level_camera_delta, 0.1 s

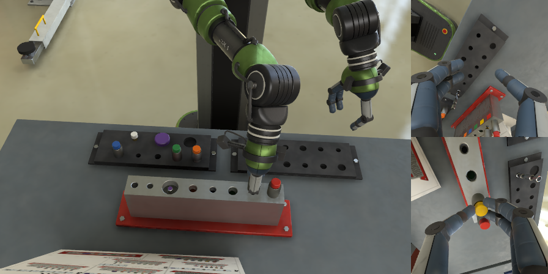R 108 677 448, 3 99 13, 21 -13 97, 11, tips 0 -14 145, 12 14 147, -12 14 146. L 345 674 629, 0 100 0, 43 0 -90, 50, tips 0 34 146, 12 -33 147, -12 -33 147. Base. Camera 861, 0 77 64, 100 0 0

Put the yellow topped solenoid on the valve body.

R500506500500500501489t500512495i500489496m500490496 L500500500500500500501t500500500i500500500m500500500 B500500500
